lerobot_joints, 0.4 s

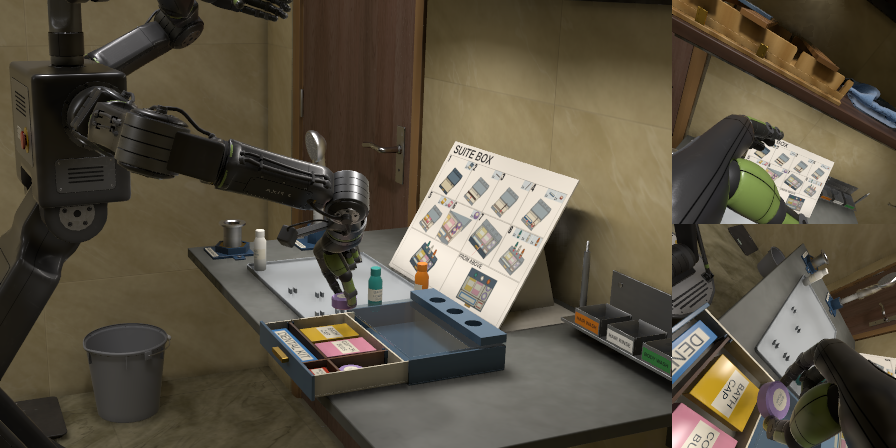R joints 54 97 -71 85 138 -69 -120, 351 -516 91, 31 -2 -95, 4 100 -1, 23, tips 15 20 124, 15 72 125, 7 45 62, -10 42 56, -22 42 51. L joints 114 12 -56 114 58 -92 143, 369 -123 549, 29 -87 -39, -95 -31 -2, 96, tips 15 12 123, 21 -106 124, 4 -106 125, -13 -107 122, -28 -104 102. Torso joints 445. Camera -328 -1829 598, 44 86 -25, 89 -45 2
{"right_j1.pos": 53.5, "right_j2.pos": 96.6, "right_j3.pos": -71.4, "right_j4.pos": 84.7, "right_j5.pos": 138.0, "right_j6.pos": -68.6, "right_j7.pos": -120.5, "right_grip.pos": 24, "right_thumb_x.pos": 15.2, "right_thumb_y.pos": 20.3, "right_thumb_z.pos": 124.0, "right_index_x.pos": 14.9, "right_index_y.pos": 71.6, "right_index_z.pos": 125.2, "right_middle_x.pos": 6.7, "right_middle_y.pos": 44.8, "right_middle_z.pos": 62.2, "right_ring_x.pos": -10.0, "right_ring_y.pos": 42.1, "right_ring_z.pos": 56.2, "right_little_x.pos": -21.9, "right_little_y.pos": 42.2, "right_little_z.pos": 50.9, "left_j1.pos": 114.2, "left_j2.pos": 11.8, "left_j3.pos": -55.9, "left_j4.pos": 114.3, "left_j5.pos": 58.1, "left_j6.pos": -92.2, "left_j7.pos": 142.9, "left_grip.pos": 100, "left_thumb_x.pos": 15.0, "left_thumb_y.pos": 12.0, "left_thumb_z.pos": 123.1, "left_index_x.pos": 21.1, "left_index_y.pos": -105.6, "left_index_z.pos": 124.2, "left_middle_x.pos": 4.0, "left_middle_y.pos": -106.2, "left_middle_z.pos": 125.3, "left_ring_x.pos": -12.6, "left_ring_y.pos": -106.9, "left_ring_z.pos": 121.5, "left_little_x.pos": -28.2, "left_little_y.pos": -104.4, "left_little_z.pos": 102.2, "t1.pos": 444.7}

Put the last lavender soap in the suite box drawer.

{"right_j1.pos": 53.9, "right_j2.pos": 89.1, "right_j3.pos": -69.0, "right_j4.pos": 57.0, "right_j5.pos": 136.9, "right_j6.pos": -84.5, "right_j7.pos": -133.0, "right_grip.pos": 8, "right_thumb_x.pos": 16.0, "right_thumb_y.pos": 31.9, "right_thumb_z.pos": 122.0, "right_index_x.pos": 16.9, "right_index_y.pos": 61.5, "right_index_z.pos": 123.4, "right_middle_x.pos": 6.7, "right_middle_y.pos": 44.9, "right_middle_z.pos": 62.2, "right_ring_x.pos": -10.5, "right_ring_y.pos": 41.5, "right_ring_z.pos": 56.9, "right_little_x.pos": -21.6, "right_little_y.pos": 42.2, "right_little_z.pos": 50.7, "left_j1.pos": 114.1, "left_j2.pos": 11.8, "left_j3.pos": -55.9, "left_j4.pos": 114.3, "left_j5.pos": 58.1, "left_j6.pos": -92.2, "left_j7.pos": 142.8, "left_grip.pos": 100, "left_thumb_x.pos": 15.0, "left_thumb_y.pos": 11.9, "left_thumb_z.pos": 123.1, "left_index_x.pos": 21.1, "left_index_y.pos": -105.6, "left_index_z.pos": 124.2, "left_middle_x.pos": 4.0, "left_middle_y.pos": -106.2, "left_middle_z.pos": 125.3, "left_ring_x.pos": -12.6, "left_ring_y.pos": -106.9, "left_ring_z.pos": 121.5, "left_little_x.pos": -28.2, "left_little_y.pos": -104.4, "left_little_z.pos": 102.2, "t1.pos": 444.7}
